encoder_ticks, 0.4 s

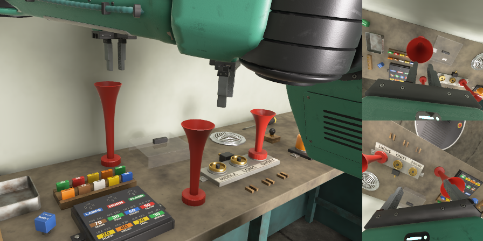R joints 92 19 -87 118 -87 93 61, 420 9 252, 1 -1 -100, -62 79 -1, 104. L joints 97 34 -89 82 -85 96 -125, 675 194 304, 1 0 -100, 11 -99 0, 25. Torso joints 690. Base. Camera -103 508 412, 78 -55 -30, -56 -83 4
3092,2259,1063,3391,1055,3108,2746,104,3155,2434,1039,2984,1080,3136,622,25,690,0,0,2048

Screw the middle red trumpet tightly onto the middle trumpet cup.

3091,2130,1070,3316,1054,3109,2486,104,3154,2434,1039,2983,1080,3136,622,25,690,0,0,2048
